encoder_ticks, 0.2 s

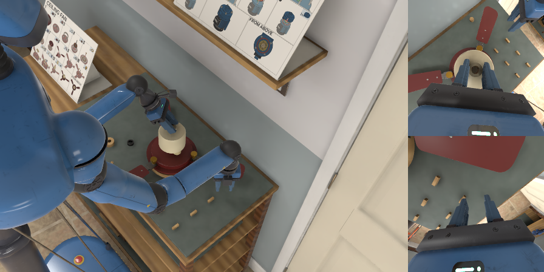R joints 3 24 71 0 -94 125, 580 -240 887, 0 0 -100, 79 -62 0, 38. L joints -14 10 108 19 -89 148, 545 23 1021, 36 -43 -83, -77 -64 0, 31. Torso joints 775. Base. Camera -131 -797 2284, 45 44 -78, 75 -66 6
2079,2319,2853,2047,976,3474,38,1888,2161,3280,2268,1030,3737,31,775,0,0,2048

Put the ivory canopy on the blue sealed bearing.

2079,2319,2852,2047,976,3474,38,1888,2156,3269,2268,1044,3731,1,776,0,0,2048
